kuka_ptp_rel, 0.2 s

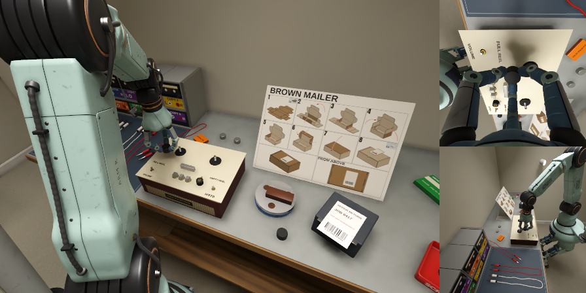R joints -24 6 112 -6 53 63, 363 163 971, 0 -1 -100, 82 -57 1, 23, tips 0 -19 146, 16 10 146, -18 10 146. Torso joints 210. Base. Camera -108 -242 1454, 69 31 -65, 33 -94 -8

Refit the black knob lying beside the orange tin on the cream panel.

PTP_REL {A1 -5.22, A2 -2.74, A3 5.63, A4 -1.19, A5 -2.39, A6 6.13}
GRIP(8.5)
